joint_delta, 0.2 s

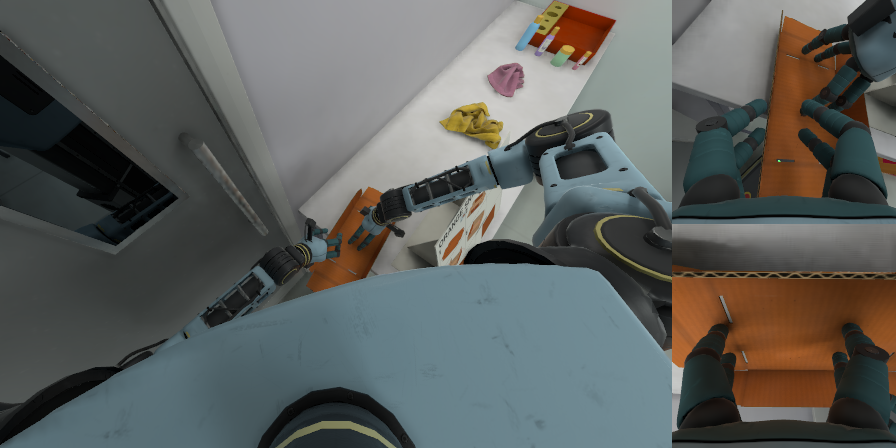R joints 68 53 -124 108 39 -37 -49, 361 -198 18, 20 17 -96, -68 73 -1, 112, tips 19 -66 131, 19 68 130, -19 66 131, -19 -66 131. L joints 5 24 -61 103 16 -36 115, 341 -74 66, 37 -65 -67, -65 -69 31, 35, tips 19 26 131, 19 -26 131, -19 -28 131, -19 25 131. Torso joints 840. Base. Head -17 66. Camera 108 -17 717, 39 -12 -91, -30 -95 0

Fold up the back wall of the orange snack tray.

R482495507490469500524491t501503501i500488505m500500500r500500500 L512492464494527502468501t500500500i500500500m500510498r500500500 T499 B500500500 E501499
